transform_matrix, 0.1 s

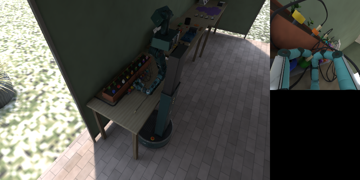R 310 -65 885, 74 -67 2, -65 -72 25, 5, tips 0 -20 138, 4 2 136, -8 4 136. Base. Camera -397 1081 2154, 37 -57 -73, -85 -53 -1
matrix: 0.146 -0.652 0.744 0.310 0.198 -0.717 -0.668 -0.065 0.969 0.245 0.024 0.885; gripper: 0.005; thumb: 0.000 -0.020 0.138; index: 0.004 0.002 0.136; middle: -0.008 0.004 0.136
base: 0.000 0.000 0.000

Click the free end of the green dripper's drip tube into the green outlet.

matrix: 0.168 -0.647 0.744 0.311 0.198 -0.717 -0.668 -0.065 0.966 0.260 0.008 0.877; gripper: 0.016; thumb: 0.000 0.007 0.118; index: -0.020 -0.012 0.106; middle: 0.016 -0.010 0.108
base: 0.000 0.000 0.001
